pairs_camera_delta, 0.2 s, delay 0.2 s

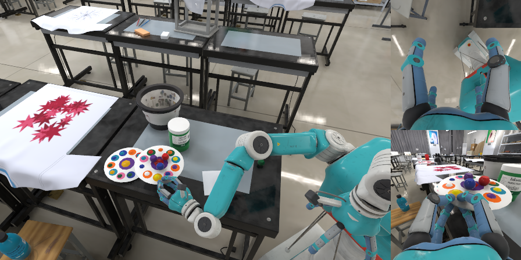R -113 181 796, -71 -47 53, 51 17 84, 14, tips 0 -11 122, 12 0 122, 0 16 122, -15 0 123. L 313 229 513, -1 73 69, -47 -61 64, 126, tips 0 73 123, 73 0 123, 0 -73 123, -73 0 123. Camera 1563, 1 -73 -68

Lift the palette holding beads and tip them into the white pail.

R: position x=+2 y=-85 z=-2 rotation rx=-0.6 ry=+1.3 rz=-0.1 grip=-14 thumb thumb_x=+0 thumb_y=+22 thumb_z=-16 index index_x=-29 index_y=+1 index_z=-22 middle middle_x=+2 middle_y=-32 middle_z=-24 ring ring_x=+34 ring_y=+0 ring_z=-27 | L: position x=+0 y=+0 z=+0 rotation rx=+0.0 ry=+0.0 rz=+0.1
